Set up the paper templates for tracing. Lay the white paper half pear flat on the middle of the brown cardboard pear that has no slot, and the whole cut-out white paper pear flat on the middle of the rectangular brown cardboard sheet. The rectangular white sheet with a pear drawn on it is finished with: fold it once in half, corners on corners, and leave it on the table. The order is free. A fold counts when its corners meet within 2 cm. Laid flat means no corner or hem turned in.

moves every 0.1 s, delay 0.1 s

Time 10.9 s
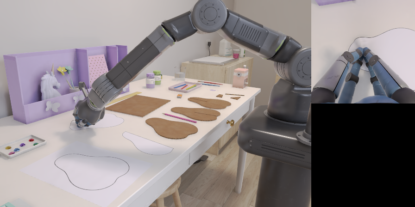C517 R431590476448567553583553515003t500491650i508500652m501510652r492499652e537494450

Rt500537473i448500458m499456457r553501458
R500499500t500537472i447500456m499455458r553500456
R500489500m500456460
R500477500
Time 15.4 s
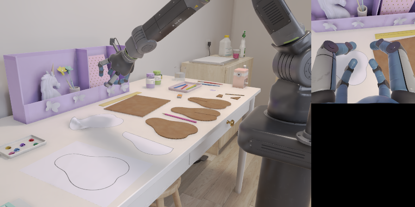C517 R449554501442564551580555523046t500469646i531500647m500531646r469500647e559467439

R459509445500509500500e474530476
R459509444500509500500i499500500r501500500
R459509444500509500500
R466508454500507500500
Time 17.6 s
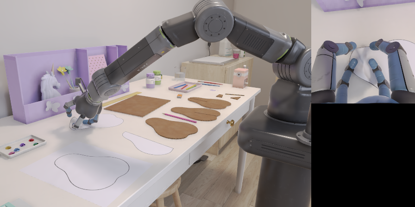C517 R426587480445567550582553521045t500470646i530500647m500530646r470500647e538497434

R500506500
R500505500
hold
Rm498502501r497502500
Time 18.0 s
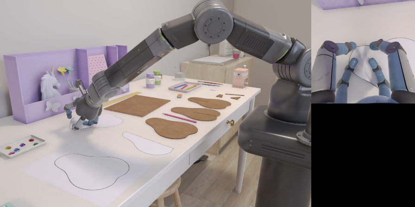C517 R426589480444567550582553521043t500470646i530500647m502528646r472499646e537498434

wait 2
Rm497504502r496503502
Rt500504500i495500499m498498501r501502501
R501504500i494500500m498497501r502502501
R501506499t500504501m498496501r503501501
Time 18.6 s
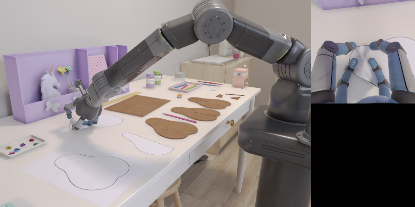C517 R426589480444567550582553521041t500470646i529500647m502528646r472499646e537498434

R502506499t500504500i495500500m498496500r503501501
R502506499t500505500i495500500m498496500r503502501
R502506499t500505500i495500500m498496501r503502501
R502505499t500505500i495500500m498497501r503502501
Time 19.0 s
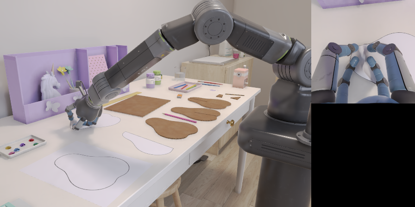C517 R427590479444567550582553521029t500476647i522500647m502521646r478498646e537498433

R502505499t500505500i494500500m498496501r503503501
R502505499t500505500i494500500m497496501r504503501
R502506499t500505500i494500500m497495500r504503500
R503505499t500506500i494500500m497494500r505503500
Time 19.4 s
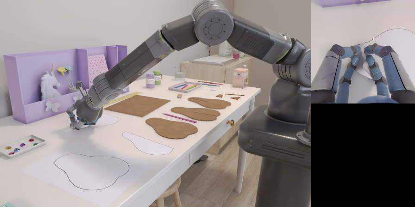C517 R427590479444567550582553521018t500482647i516500647m503516647r483497647e537499433

Rt500506500i494500500m497494500r505503500
R503503499t500507499i493500499m496494499r505504500
R502502499t500508499i493500499m496493499r505503500
R502501498t500503498i492500499m497493499r505502500
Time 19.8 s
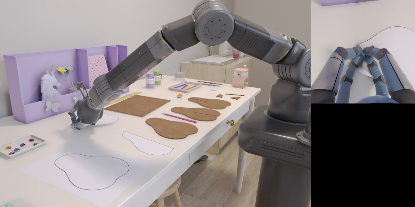C517 R428591479444566550582553521010t500486648i511500648m503512648r489498647e537499432

Ri496500498m497492498r506502499
R502501499m497497498r507502499
Rt500502499i494501497m498495498r505502498
R501500500t500511495i481501490m498482490r516502491
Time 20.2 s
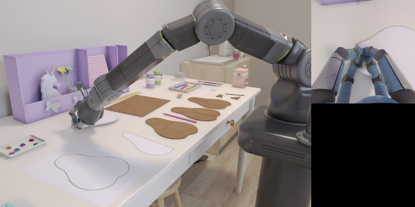C517 R428591478444567550582553521006t500488647i510499648m502509648r491498648e538498431

Rt500521487i466501477m498468477r530502477
Rt500528479i457501462m498458463r540503463
Rr540503464
Rt500525481
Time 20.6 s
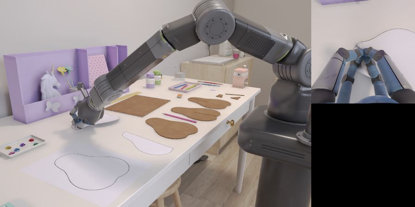C517 R428591478444567550582553521000t500492645i507500647m501507647r492497647e538498431

Ri459501464
hold
R500499500
R500489500
R500476500e506485502
R500461500e510477504
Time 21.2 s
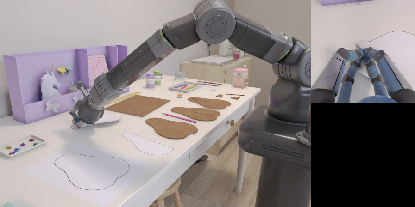C517 R428589478444567550582553521000t500493644i507499647m501507647r492498647e538497432

R500452500
R500443500
R500438500501500501500
R500436500
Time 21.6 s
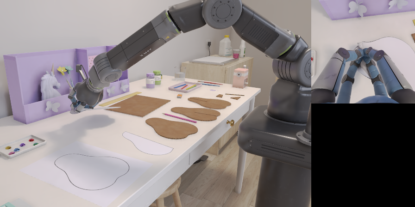C517 R428569478444566550582553521000t500493644i507499647m501507647r492498647e544485435

R502438502
R506445509e519473510
R512454515501499501500
R520469526501498501500
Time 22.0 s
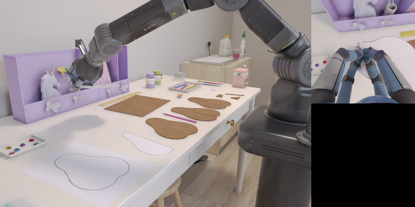C517 R430551480444566550582553522000t500493644i507499647m501507647r492498647e549478438

R527480535501496501500
R534491545500495500500
R538498548500494500500
R540502551500494500500
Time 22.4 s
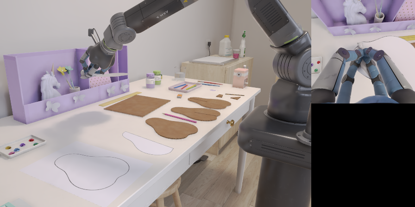C517 R439544492441565548580554526000t500493644i507500647m501507647r492498647e557468443

R540503551500494500500
R541502552500494500500
R540502551500494500500
R539502549500494501500
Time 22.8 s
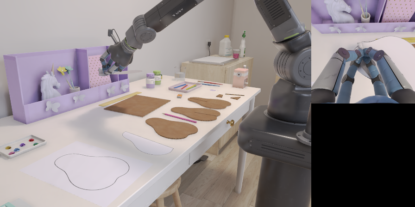C517 R454545512437564543577554533000t500493644i507500647m501507647r492498647e568460454

R536503546500495501500
R532502542500495501500
R528502536500496500500
R525501532500496500500
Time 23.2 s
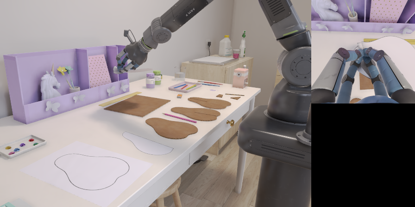C517 R464546526434564540575555537000t500493644i507500647m501507647r492498647e573458463

R523502530500496500500
R523502530500496500500
R523502530500497500500
R523501529500497501500
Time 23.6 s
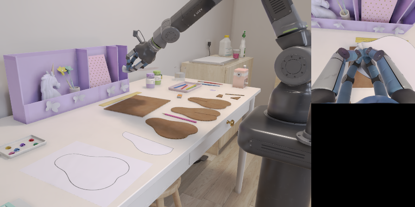C517 R472547536432564537573555541000t500493644i507500647m501507647r492498647e582457475

R519501524
R512500515500498501500
hold
hold
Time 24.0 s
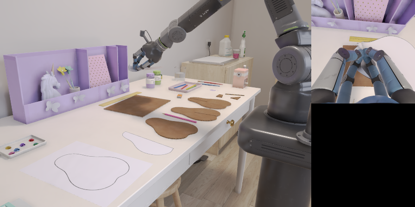C517 R478547543431563535572555543000t500493644i507500647m501507647r492498647e590458485

hold
hold
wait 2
R498517497500500499500
R496533493e469504487
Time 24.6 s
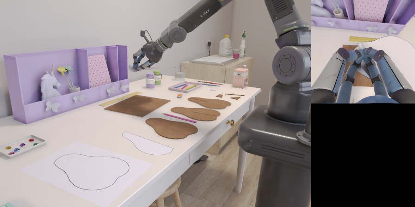C517 R478547544431563535572555543000t500493644i507500647m501507647r492498647e591459486

R493548489500499498500e458509485
R494552490e455513486
R493555488500499498500e455518489
R493556486499500498500e455521489
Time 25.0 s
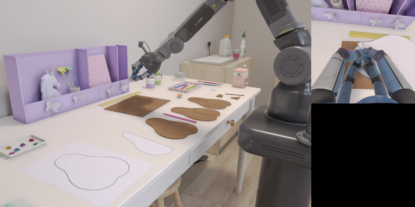C517 R476561541431564534572554543000t500493644i507500647m501507647r492498647e579461482

R493554485499500498500e456523487
R493550486499500498500e458524486
R495541489500499498500
R497531493
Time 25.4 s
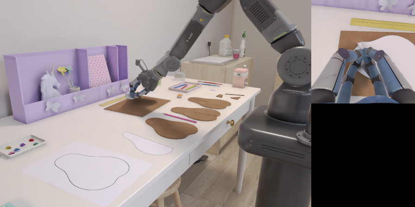C517 R474582535433567533573553543000t500493644i507500647m501507647r492498647e561471477

R499522497
R499515499
R500509499
R500504500
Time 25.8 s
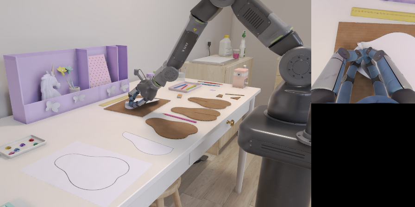C517 R473589534433567533574552543000t500493644i507500647m501507647r492498647e557474477

hold
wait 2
R499500500t500520486i464501469m499464470r535502470
R499499501t500506495i483501486m499483486r517502486
R498499501t500491501i506501497m499506497r495502497
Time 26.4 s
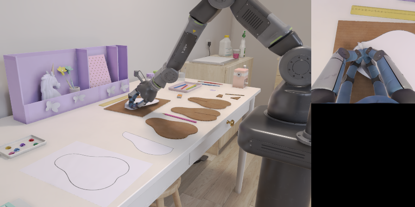C517 R473590534433567533574552543000t500493644i507500647m501507647r492498647e556475477

R498499501t500487503i513501500m499513500r488502500
R498499501t500486504i513501501m499514501r487502501
R498499500m499510501r487502501
R498499500t500497500i504500500m499508501r490502501
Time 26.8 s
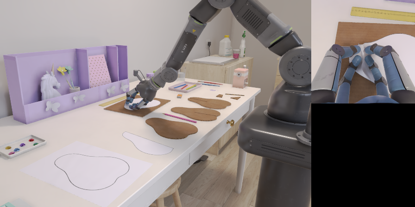C517 R472589535433567533574552543023t500479647i519500647m500518645r482499645e556475477

R498500500t500501500i501500500r491502502
R498500500m500506502
R498501500t500501500r493501503
Rm500504502
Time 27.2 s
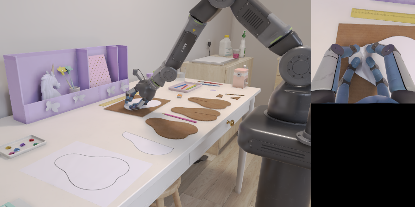C517 R472588535433567533574552543026t500479647i520500646m500521646r479501645e557475477

hold
Rr495500503
Rm501503502
Rm501502502
R500500500r495500503
R500492500
R500482500r496499503
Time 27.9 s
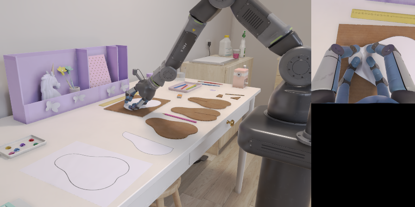C517 R472588535433567533574552543026t500480647i521500646m500522647r479501647e557475477

R499471499m500499499r498499501
R500466500m500498499r503500498
R500474500m500498499r505500498
Rr504500498
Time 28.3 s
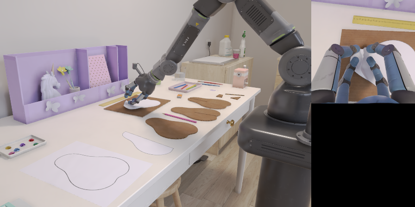C517 R472579535433567533574552543026t500480647i521500646m500522647r476500648e563469476

hold
hold
hold
R497505500500497500500t500505500i495500500m500494500r505500500
R494509499500495500500
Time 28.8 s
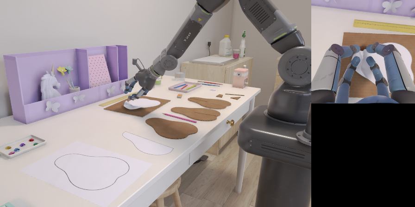C517 R472577535433567533574552543026t500480647i521500646m500521647r479500647e564468476

R493513499499494501500t500502500i497500500m500497500r503500500
R494513498t500506497i492500496m500492496r508500496
R496514500t500501500i498500500m500498500r502500500
R497513500500499500500i500500501
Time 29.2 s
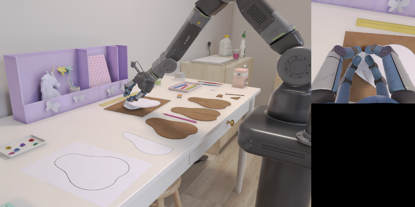C517 R470580534431567528571553547015t500485646i515500646m500515646r485500646e563471481

R498513501
R498513501
R498512501
R499511501
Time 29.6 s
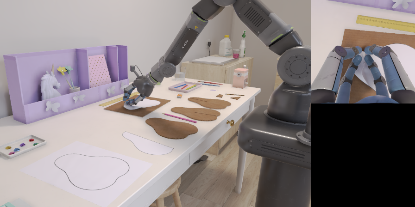C517 R469585534431567528570553548014t500485647i515500647m500515647r485500647e560474481

R499509500e496505503
R499508500
R500507500
R500507500
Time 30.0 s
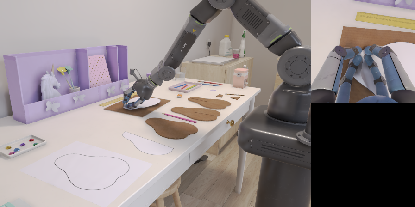C517 R468589535431567528570553548014t500485647i515500647m501515647r485500647e558476482

hold
Rm498502500
Rr498502500
Rm497503501
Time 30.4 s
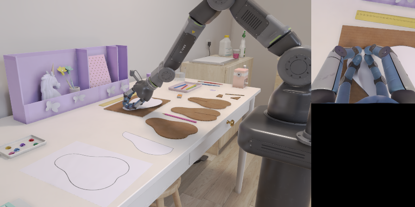C517 R468589535431567528570553548012t500485647i515500647m502513646r486498646e558477482

Rm496503501r497503501
hold
R501503500500498500500
R501503500500494500500m496504501r497504502
R501504500500491499500
